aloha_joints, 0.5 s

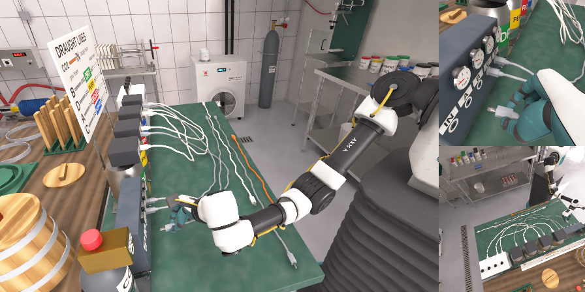R joints 34 8 72 -38 -88 116, 575 -428 894, 49 -20 -85, -38 -93 0, 5, tips 15 32 124, 16 58 125, 7 45 62, -10 43 56, -22 42 51. Torso joints 344. Base. Camera 705 -18 1444, -49 -67 -56, -80 60 -1
[0.590, 0.134, 1.250, -0.672, -1.540, 2.018, 0.05, 0.015, 0.032, 0.124, 0.016, 0.058, 0.125, 0.007, 0.045, 0.062, -0.010, 0.043, 0.056, -0.022, 0.042, 0.051, 0.344, 0.000, 0.000, 0.000]

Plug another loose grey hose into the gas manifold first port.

[0.738, 0.146, 0.976, -0.673, -1.464, 2.075, 0.00, 0.020, 0.065, 0.109, 0.023, 0.027, 0.108, 0.007, 0.045, 0.062, -0.010, 0.043, 0.055, -0.021, 0.042, 0.051, 0.344, 0.000, 0.000, 0.000]
